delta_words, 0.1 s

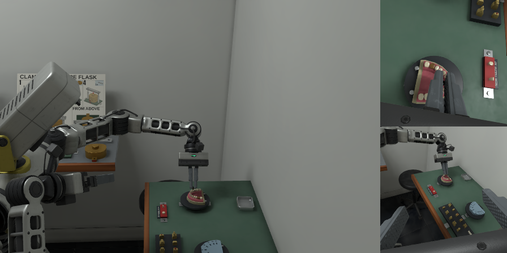R -228 609 898, 47 39 79, 86 -38 -33, 110. L 47 890 1306, 3 77 -64, -100 1 -3, 5. Camera 975, 2 44 90, 100 -4 0

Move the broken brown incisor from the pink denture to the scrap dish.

R right 0 L right 20 up 4 near 1 tipnear 1 ccw 9 tipright 1 close 4
